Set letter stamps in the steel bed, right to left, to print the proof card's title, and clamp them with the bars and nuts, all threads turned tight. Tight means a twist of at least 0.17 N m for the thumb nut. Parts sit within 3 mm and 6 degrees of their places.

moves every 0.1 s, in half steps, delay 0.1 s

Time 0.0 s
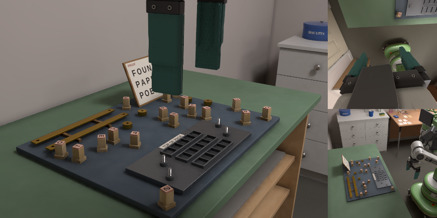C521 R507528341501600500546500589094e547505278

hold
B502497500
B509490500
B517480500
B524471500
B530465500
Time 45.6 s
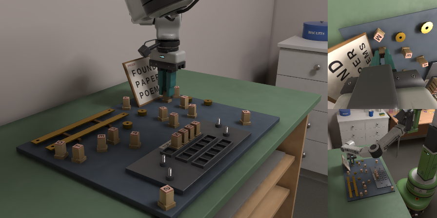C521 R502589503499600499582500443016e500509423

R501482497500498500500
R500466489500488500500
R500448461499458498500e487482454
R502440429501426497500e486484421
R503444407499406498500
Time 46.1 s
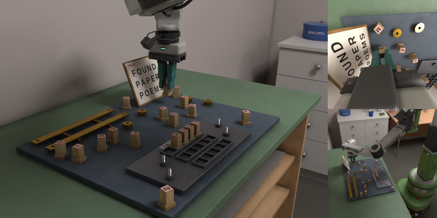C521 R502580497500600499592500461016e498506418

R504452398499396498500
R503460396499392498500e512512392
R502462394499392498500e521512393
R503466396499392498500e529516396
R501468397499392498500
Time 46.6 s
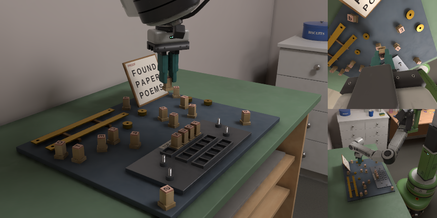C521 R503568471500600500585500553016e500507390

R501470395499392498500
R503472396499392498500e556524402
R503476396499392498500e550498404
R503482396499392498500e555492406
R501488397499392498500e558484407
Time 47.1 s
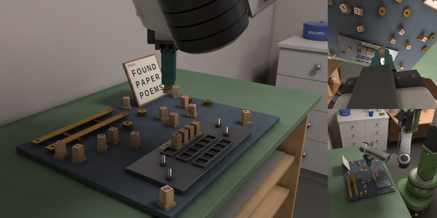C521 R503561443500600500502500600016e512512364

R502498399499394498500e569494413
R502524403499400498500e585518424
R500552415500410500500e595542442
R500582444500438500500e579550470
R501596471500470500500e553544492
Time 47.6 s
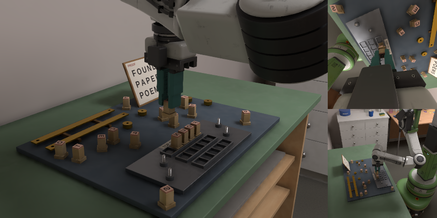C521 R503568418500600501423500564016e533514343

R501580491500490500500
R499552498
R500524500
R500508500
hold
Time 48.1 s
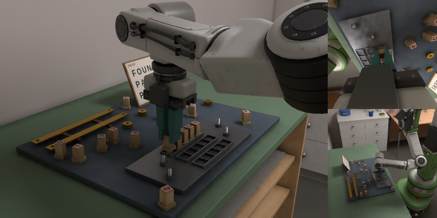C521 R503583416501600501418500558016e541522342

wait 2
R501502502
R501506502
R502510499
R500512500
R498512501
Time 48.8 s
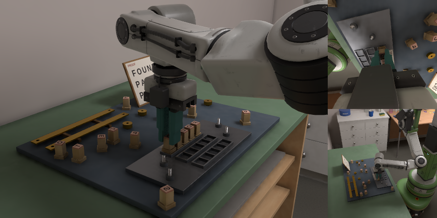C521 R503584417501600501419500558016e542523342

hold
hold
R500502500499500503512
hold
R499502498500500500500
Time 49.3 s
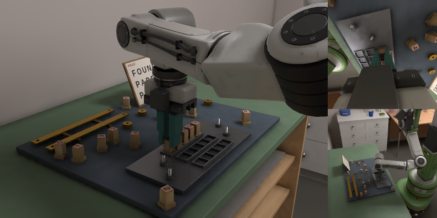C521 R503586417500600500419500558016e542523343

hold
hold
hold
R501490502
R501476502
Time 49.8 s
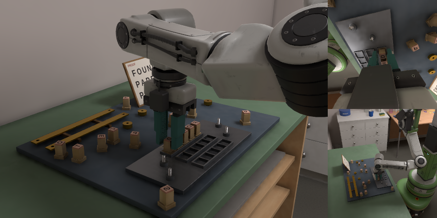C521 R503586416501600500418500558028e542523343

R497452503500504500500
R493426505500510500500
R484428509500528500500e455454497
R469454520500554500500
R456486530500578500500
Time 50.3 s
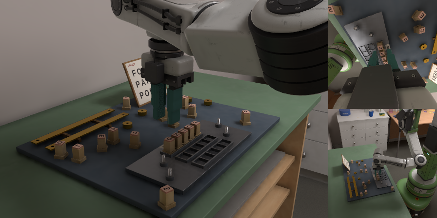C521 R501571418500600501428500570028e536517342

R448514536500592500500
R443532535500598500500e440468539
R443542535499596503500e444472542
R455542528499578503500
R473538518501550502500
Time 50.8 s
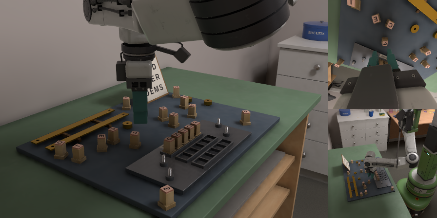C521 R487578427501600500503500600028e520508351

R488526507500524500500
R497512503500508500500
hold
hold
hold
R500512500500502500500
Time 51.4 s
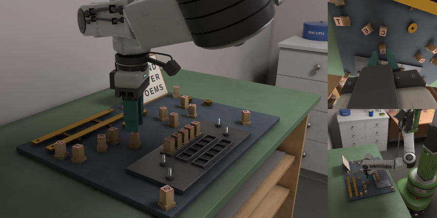C521 R484582429501600500519500598028e517508354

R501524502
R503530501500502500500
R502526499
R500516500
hold
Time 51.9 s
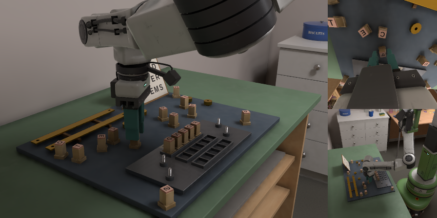C521 R485588429501600500521500598028e518511355

hold
hold
R500500500500500500472
hold
hold
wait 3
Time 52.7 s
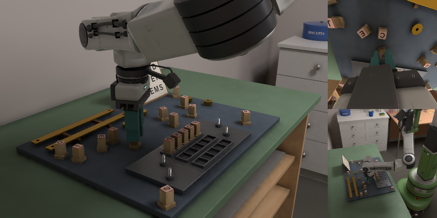C521 R484589429501600500521500598017e518512356

hold
hold
R502488499
R502472499
R518452501500486500500
R547436504500462500500e508486479
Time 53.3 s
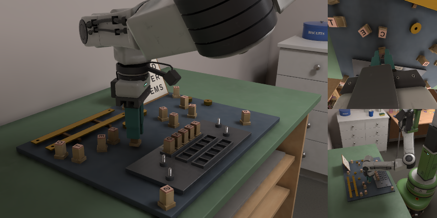C521 R485586429501600500521500598016e518511355

R579436505500438500500e522502475
R603452508502418499500e538526477
R620472509501406497500
R624486510499400498500
R611508509499408498500
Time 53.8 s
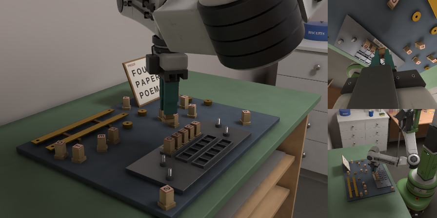C521 R506573431500600501462500593016e525515349

R590536507501426497500
R559552505501452497500
R528550503500478500500e529524501
R506534499e508506499
R500516500
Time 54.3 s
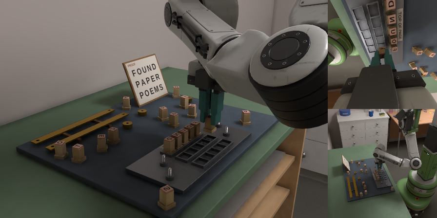C521 R526581432500600501419500558016e540530350

hold
R500500500
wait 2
R500500500
R500504500
R500510500
R500512500
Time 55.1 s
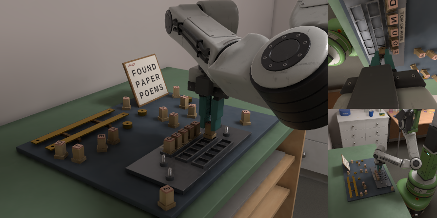C521 R526584432500600501419500558016e541531350

R500510500
R500506500
hold
hold
R502502499500500500512
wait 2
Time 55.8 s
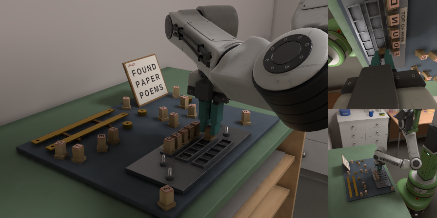C521 R526586432500600501419500558016e541531350

hold
hold
hold
R500490500
R501472502
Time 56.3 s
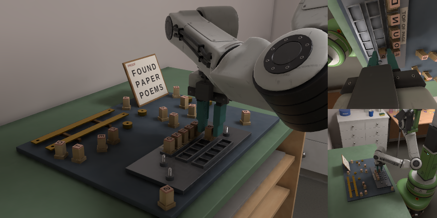C521 R526586432500600501419500558028e541531350

R499450509500498500500e477490508
R495430519500496500500e440466517
R492434547500490500500e407456542
R487464582500484500500e409486583
R483496607500478500500e433522612
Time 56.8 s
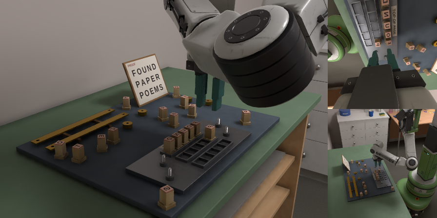C521 R525572439500600501416500554028e530525354

R481516617500476500500e456538619
R482528615500476500500e471536615
R481536608500478500500e482532606
R485538587503482501500e493524579
R491536554503490501500
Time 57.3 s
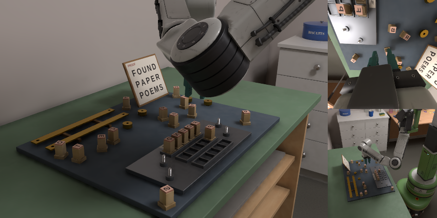C521 R520578468501600500406501535028e518532384

R495526524501496502500
R497512508501498502500
hold
hold
hold
R500512500
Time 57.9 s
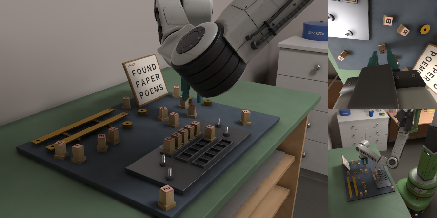C521 R519582473500600501405500532028e518535390

R500524500
R500528500
R500526500
R497516499
hold
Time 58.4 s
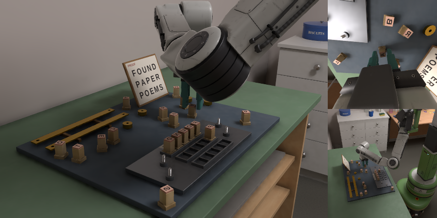C521 R519588473500600501405500532028e520537390

R500500500
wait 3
R502498499500500500472
hold
R500500500
hold
hold
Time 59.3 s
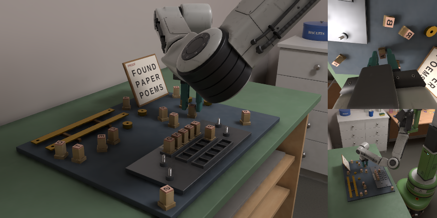C521 R519589473500600501405500532028e520537390

hold
hold
hold
hold
hold
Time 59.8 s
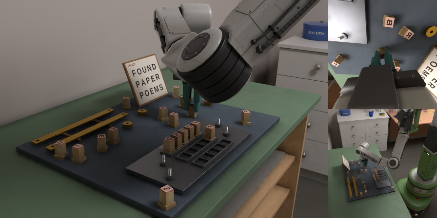C521 R519589473500600501405500532016e520537390

R500488500500502500500
R502470499500504500500e485486500
R502454488500524500500
R501444471500560500500
R503446457500588500500e459436461
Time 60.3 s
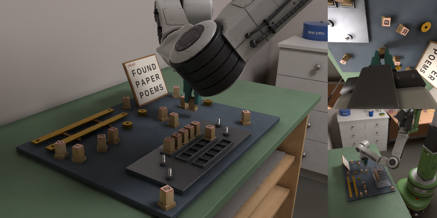C521 R519582472500600501410500544016e517534389

R505456450498604501500e459426455
R505466446498610501500e464426452
R505474446497612499500e472430451
R505476446499612498500e478426453
R504478448500614500500e482424453
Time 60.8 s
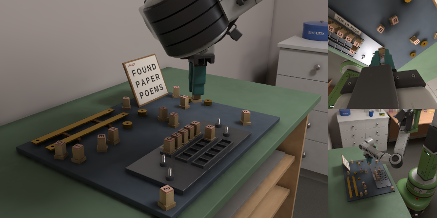C521 R520572458500600500486500599016e508516377

R504480448500614500500e487426455
R506482447498612501500e491428458
R505484446498612501500e495428459
R503486446500614500500e501430458
R504488448500612500500e505430461
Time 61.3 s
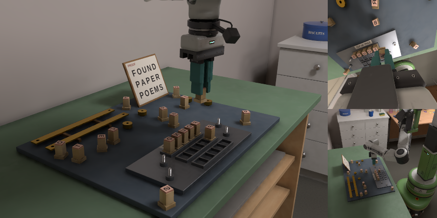C521 R521567444500600500578500562016e505496365

R505492450500606500500e515452459
R504498453498602501500e524480455
R504510453498602501500e533504451
R503526455500596500500e540520452
R503554466500576500500e535536465
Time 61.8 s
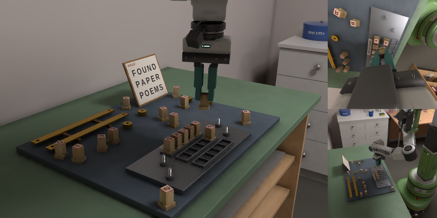C521 R522567431500600499596500472016e510487353

R501576478500552500500
R502572488500528500500
R500550496
R500524500
hold
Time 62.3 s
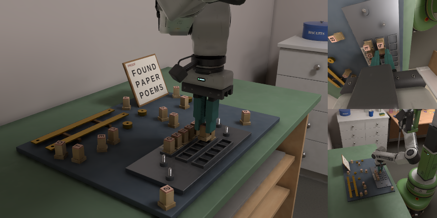C521 R522583427500600499581500442016e515495349

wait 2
R500500500
R500502500
R500506500
R500510500
R500512500
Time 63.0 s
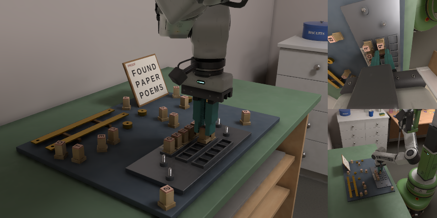C521 R522584427500600499582500442016e515496349

R502510499
R502506499
hold
hold
R502500499500500500512
hold
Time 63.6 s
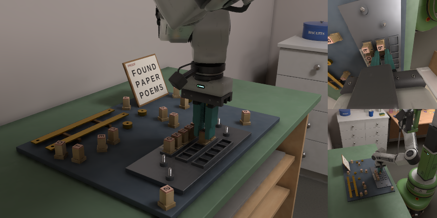C521 R522586427500600500582500442016e515497350

hold
hold
hold
hold
hold
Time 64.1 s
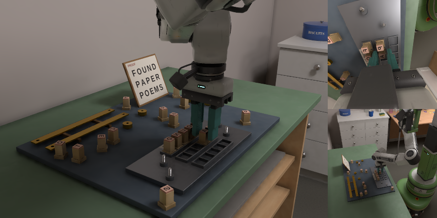C521 R522586427500600500582500442028e516497349

hold
R500490500
R500474500
R508456509500494500500
R523440527500484500500
R544448551500468500500
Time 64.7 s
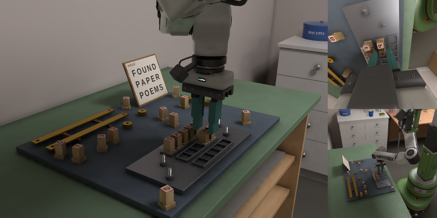C521 R523581427500600500583500444028e515495349

R563474575500452500500
R576498589499442498500
R579512592499440498500
R578520590500442500500
R575526588500444500500
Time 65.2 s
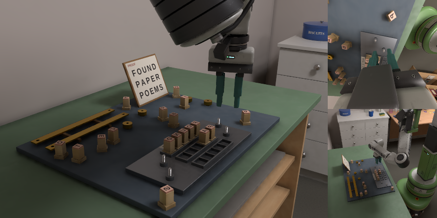C521 R539575446500600499598500483028e510513369

R561528570500454500500
R538528542500470500500
R518522521500486500500
hold
R503502501
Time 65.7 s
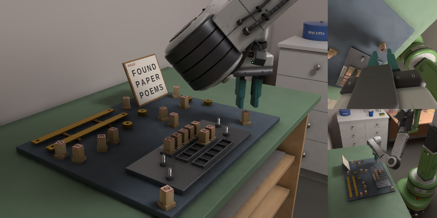C521 R552582462500600499599500517028e516532388

hold
hold
R498512501500496500500
R498524501500494500500
R498528501
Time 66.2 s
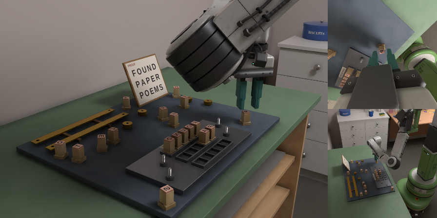C521 R553583462500600499598500518028e516532388

R500526500
R500516500
hold
hold
R500500500500500500472
hold
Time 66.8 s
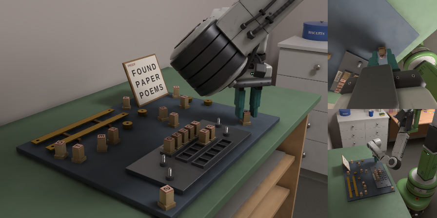C521 R552589462500600499598500520028e517533387

hold
hold
hold
hold
R502496499
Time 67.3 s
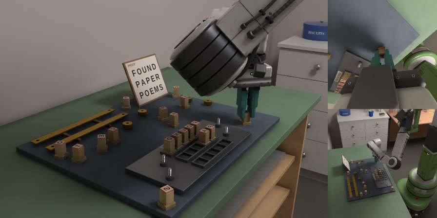C521 R552589462500600499598500520016e517533387

R500482500
R496462495500502500500
R482440477500512500500
R463422455500526500500e455428461
R446422436500536500500e452400434
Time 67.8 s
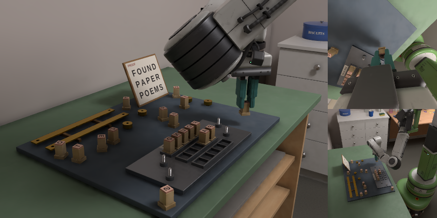C521 R550579459500600499599500514016e515530386

R439432424500544500500
R433442416500548500500
R430448413500550500500
R425458412498550501500
R427474412498550501500
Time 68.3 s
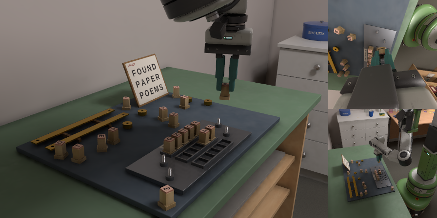C521 R532562438500600500596500472016e509502361

R435510421500546500500
R446550436500538500500
R466584462501524502500
R484598483501512502500
R496582495
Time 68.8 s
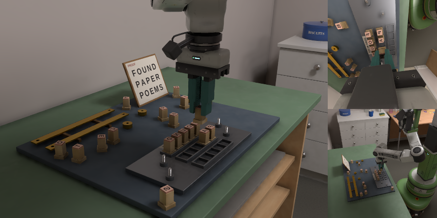C521 R519573422500600500582500443016e520490342

R499554498
R502524499
R501508502
hold
R500498500
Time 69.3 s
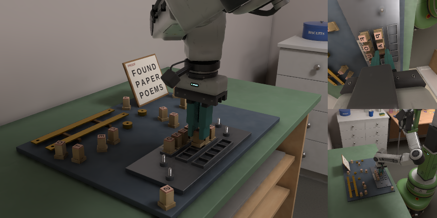C521 R518583421500600500582500442016e522497343

hold
R500500500
R500502500
R500506500
R500510500
